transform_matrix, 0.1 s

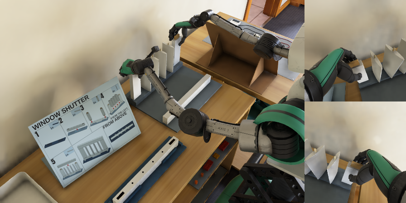R 776 -224 184, 11 33 -94, 99 -2 11, 44, tips 15 17 124, 21 76 125, 4 76 125, -13 77 122, -27 78 109. L 769 115 187, 13 -34 -93, -99 -6 -12, 45, tips 15 -17 125, 21 -76 126, 4 -77 126, -12 -77 121, -28 -79 109. Base. Camera -17 924 1174, 44 -53 -72, -77 -64 0
right matrix: -0.015 0.994 0.112 0.776 0.943 -0.023 0.332 -0.224 0.333 0.110 -0.937 0.184; gripper: 0.044; thumb: 0.015 0.017 0.124; index: 0.021 0.076 0.125; middle: 0.004 0.076 0.125; ring: -0.013 0.077 0.122; little: -0.027 0.078 0.109
left matrix: 0.013 -0.991 0.130 0.769 -0.939 -0.057 -0.339 0.115 0.344 -0.118 -0.932 0.187; gripper: 0.045; thumb: 0.015 -0.017 0.125; index: 0.021 -0.076 0.126; middle: 0.004 -0.077 0.126; ring: -0.012 -0.077 0.121; little: -0.028 -0.079 0.109
base: 0.000 0.000 0.000

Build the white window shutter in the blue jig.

right matrix: -0.014 0.994 0.111 0.776 0.943 -0.023 0.332 -0.224 0.333 0.110 -0.937 0.184; thumb: 0.015 0.018 0.124; little: -0.027 0.079 0.109
left matrix: 0.013 -0.991 0.130 0.769 -0.939 -0.057 -0.339 0.115 0.344 -0.117 -0.932 0.187; gripper: 0.040; thumb: 0.015 -0.021 0.125; index: 0.021 -0.073 0.126; middle: 0.004 -0.073 0.126; ring: -0.012 -0.076 0.121; little: -0.027 -0.079 0.109
